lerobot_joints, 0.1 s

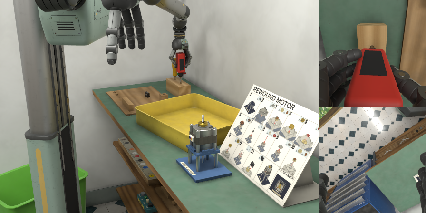R joints 7 133 -14 105 -73 40 13, 362 -558 1349, 0 0 -100, 0 100 0, 126, tips 0 -75 145, 23 74 147, 0 74 147, -23 74 147. L joints 62 73 -122 24 -47 47 89, 257 848 979, 1 -1 -100, -89 -46 0, 35, tips 0 27 145, 23 -24 146, 0 -26 146, -23 -23 146. Torso joints 935. Base. Camera 628 -1426 1528, -20 92 -32, 98 20 -3
{"right_j1.pos": 7.3, "right_j2.pos": 133.3, "right_j3.pos": -14.0, "right_j4.pos": 104.7, "right_j5.pos": -73.0, "right_j6.pos": 40.3, "right_j7.pos": 12.6, "right_grip.pos": 100, "right_thumb_x.pos": 0.0, "right_thumb_y.pos": -75.3, "right_thumb_z.pos": 145.1, "right_index_x.pos": 23.0, "right_index_y.pos": 73.6, "right_index_z.pos": 146.7, "right_middle_x.pos": 0.0, "right_middle_y.pos": 73.6, "right_middle_z.pos": 146.7, "right_ring_x.pos": -23.0, "right_ring_y.pos": 73.6, "right_ring_z.pos": 146.7, "left_j1.pos": 61.8, "left_j2.pos": 73.5, "left_j3.pos": -121.9, "left_j4.pos": 24.0, "left_j5.pos": -47.0, "left_j6.pos": 46.8, "left_j7.pos": 89.4, "left_grip.pos": 28, "left_thumb_x.pos": 0.0, "left_thumb_y.pos": 26.6, "left_thumb_z.pos": 144.5, "left_index_x.pos": 23.0, "left_index_y.pos": -24.0, "left_index_z.pos": 145.9, "left_middle_x.pos": 0.0, "left_middle_y.pos": -26.4, "left_middle_z.pos": 146.0, "left_ring_x.pos": -23.0, "left_ring_y.pos": -23.0, "left_ring_z.pos": 145.8, "t1.pos": 934.6, "forward.pos": 0.0, "left.pos": 0.0, "turn_left.pos": 0.0}

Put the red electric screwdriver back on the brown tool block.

{"right_j1.pos": 7.5, "right_j2.pos": 133.3, "right_j3.pos": -14.4, "right_j4.pos": 104.7, "right_j5.pos": -73.0, "right_j6.pos": 40.2, "right_j7.pos": 12.4, "right_grip.pos": 100, "right_thumb_x.pos": 0.0, "right_thumb_y.pos": -75.3, "right_thumb_z.pos": 145.1, "right_index_x.pos": 23.0, "right_index_y.pos": 73.6, "right_index_z.pos": 146.8, "right_middle_x.pos": 0.0, "right_middle_y.pos": 73.6, "right_middle_z.pos": 146.8, "right_ring_x.pos": -23.0, "right_ring_y.pos": 73.6, "right_ring_z.pos": 146.8, "left_j1.pos": 58.5, "left_j2.pos": 72.7, "left_j3.pos": -120.5, "left_j4.pos": 23.5, "left_j5.pos": -44.0, "left_j6.pos": 47.4, "left_j7.pos": 91.8, "left_grip.pos": 16, "left_thumb_x.pos": 0.0, "left_thumb_y.pos": -12.2, "left_thumb_z.pos": 123.6, "left_index_x.pos": 23.0, "left_index_y.pos": -3.5, "left_index_z.pos": 139.3, "left_middle_x.pos": 0.0, "left_middle_y.pos": -4.1, "left_middle_z.pos": 138.8, "left_ring_x.pos": -23.0, "left_ring_y.pos": -2.8, "left_ring_z.pos": 138.6, "t1.pos": 934.9, "forward.pos": 0.0, "left.pos": 0.1, "turn_left.pos": 0.0}
